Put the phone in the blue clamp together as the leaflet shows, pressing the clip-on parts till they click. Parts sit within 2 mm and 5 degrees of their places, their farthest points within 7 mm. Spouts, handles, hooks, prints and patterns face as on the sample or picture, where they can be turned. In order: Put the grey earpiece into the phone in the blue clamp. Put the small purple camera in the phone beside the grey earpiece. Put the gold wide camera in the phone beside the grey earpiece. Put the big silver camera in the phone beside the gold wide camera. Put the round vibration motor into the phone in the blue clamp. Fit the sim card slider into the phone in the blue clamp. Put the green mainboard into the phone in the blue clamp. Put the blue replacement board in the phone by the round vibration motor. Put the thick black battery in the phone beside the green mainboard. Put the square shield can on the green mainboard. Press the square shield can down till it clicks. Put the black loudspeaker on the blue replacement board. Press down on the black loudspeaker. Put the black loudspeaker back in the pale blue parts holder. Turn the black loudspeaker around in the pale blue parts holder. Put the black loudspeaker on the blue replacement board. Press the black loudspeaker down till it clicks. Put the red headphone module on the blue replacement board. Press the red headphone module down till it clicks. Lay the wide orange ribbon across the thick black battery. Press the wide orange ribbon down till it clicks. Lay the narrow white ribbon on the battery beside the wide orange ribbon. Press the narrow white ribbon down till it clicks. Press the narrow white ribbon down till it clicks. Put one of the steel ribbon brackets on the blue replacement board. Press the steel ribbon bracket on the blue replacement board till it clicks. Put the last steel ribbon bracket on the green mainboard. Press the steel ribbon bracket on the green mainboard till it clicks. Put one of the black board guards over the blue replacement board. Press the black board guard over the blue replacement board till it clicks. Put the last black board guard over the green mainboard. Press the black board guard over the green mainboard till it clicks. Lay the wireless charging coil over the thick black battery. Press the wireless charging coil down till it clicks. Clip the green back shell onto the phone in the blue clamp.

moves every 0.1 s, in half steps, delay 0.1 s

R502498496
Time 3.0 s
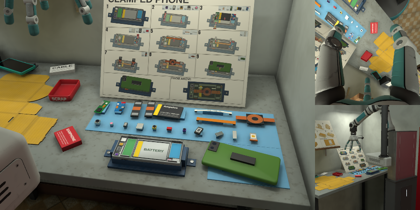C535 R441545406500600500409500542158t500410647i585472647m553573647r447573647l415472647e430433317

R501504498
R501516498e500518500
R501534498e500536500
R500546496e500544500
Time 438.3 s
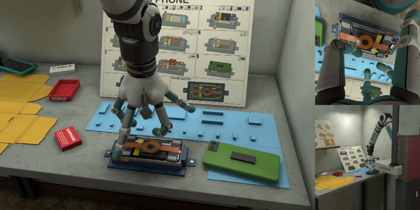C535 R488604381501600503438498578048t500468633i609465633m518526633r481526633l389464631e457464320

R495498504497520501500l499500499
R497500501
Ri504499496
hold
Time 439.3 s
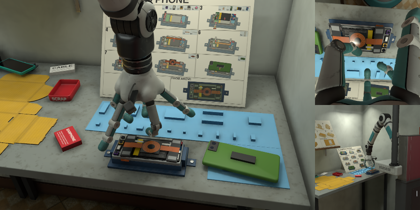C535 R486604382500600500452500588055t500465637i610464632m521528636r479528637l389464631e456465321

R497506494
R497508496
R498510499
R499510497t500498500
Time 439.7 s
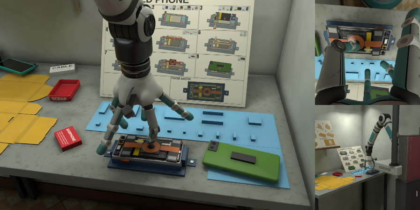C535 R485606382500600500452500588074t500456646i610464632m527537646r473537646l389464631e456466322

R499512497
R499516497t500498501
R499522497t500497502
R500528496
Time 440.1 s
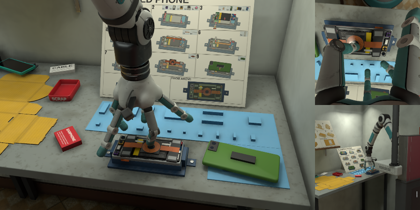C535 R485608382501600500452501588075t500456645i610464632m527537646r473537647l389464631e457467323

R499534497t500496503
R499536497t500495503
Rt500494504
hold
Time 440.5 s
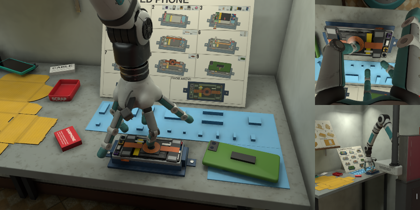C535 R485609381503600497452504588074t500457644i610464632m527537646r473537647l389464631e457468325

R498534499t500492505
hold
Rt500491505
Rt500490505
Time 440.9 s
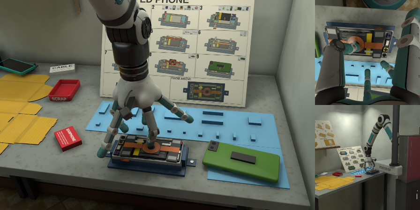C535 R485609382503600496453505588074t500457645i610464632m527537646r473537647l389464631e457468325

Rt500490505
Rt500489505
R499534497
R499524497t500488505
R500512496
R500500496t500488504
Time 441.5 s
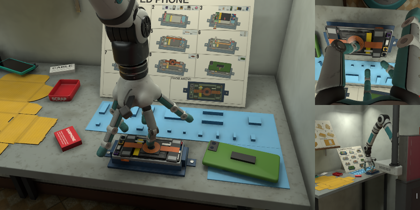C535 R485608382503600496453505588075t500456647i610464632m527537646r473537647l389464631e456468325

R500488496t500487502
R505482496
R509476500t500501498
R519482508t500508497
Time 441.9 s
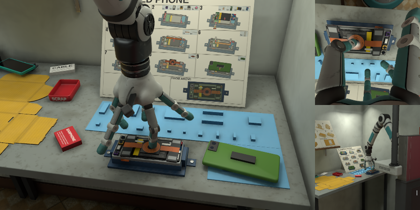C535 R485606382501600499452501588083t500444650i610464632m527537646r473537647l389464631e456466322

R526488511t500509497
R519496508t500506498
hold
hold
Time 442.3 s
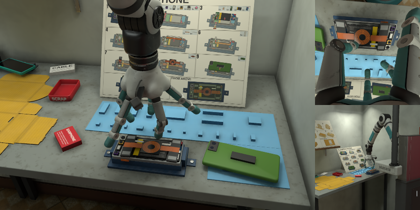C535 R489603384500600500452500588077t500453647i610464632m527537646r473537647l389464631e458466322

R499498497
hold
hold
R518500492500508500500t500502500i502499498m499499500r501499500
R538500484500518500500t500505497m497496497r503496497
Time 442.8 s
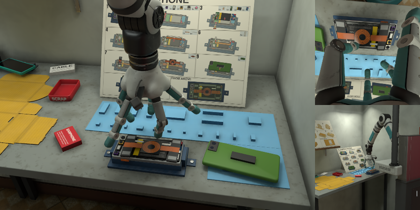C535 R491603384500600500454500589076t500454647i610464632m527537646r473537647l389464631e458466322

R563502475500530500500t500508493m495493493r505493493
R580504468500538500500t500510489m494492489r506491489
R594504464500544500500t500510489i502499498m494491489r506491489
R599502462500546500500t500510493m494492493r506492493
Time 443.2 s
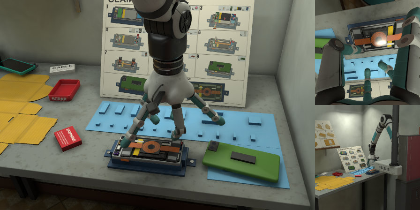C535 R504604378500600500475500597056t500464638i611464631m521529638r479529638l389464631e463467320

R599504462500546500500t500508497m494491497r506492497
R598504461501546498500r505493499
R595504462501546498500t500503499
R589504464498544499500t500503499
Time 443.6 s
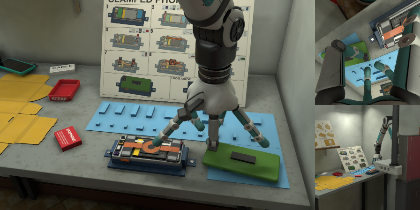C535 R525605371500600500509500600035t500473633i612463630m515520633r485520633l389464631e474471318

R575506470498536499500t500501501
R557510478501528498500t500497500i500501500m496496497r503496497l500500499
R532518487501516498500t500502500i501500499m499500500r500500499l498499498
R513524493r499501500l497499497
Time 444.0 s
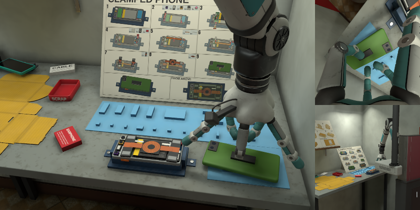C535 R541608365499600500535500594030t500473633i610464632m512517632r488517631l390464632e483477316

R504516497i503499497
R498504499500500500500m501501500r499501501l498499498
hold
hold
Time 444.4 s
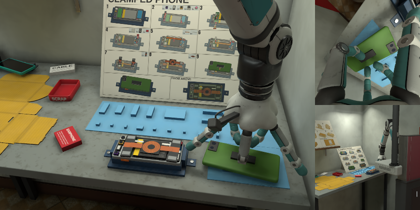C535 R541610365500600500535500594030t500477632i611464631m513519633r486519632l388463630e484478317

hold
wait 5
R498512499500502500500
R498524499
R498528499500502500500
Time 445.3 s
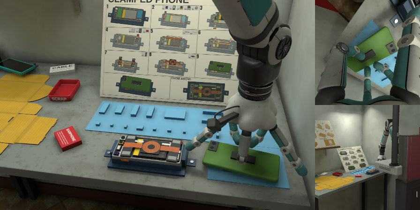C535 R541611365500600500535500594030t500477632i611464631m513519632r486519633l387463629e484478317

R499522497501502498500
R499512497
hold
R496502498
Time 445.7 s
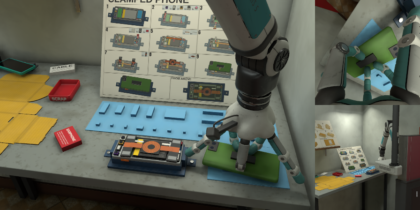C535 R541616365499600500536500593030t500477632i612464630m513519632r486519633l387463629e486481318

Ri502499498
R496502498t500502500i501500499m499499500r501499500
Rt500505500m498496500r503496500
hold
Rt500504500m497496500r503496500
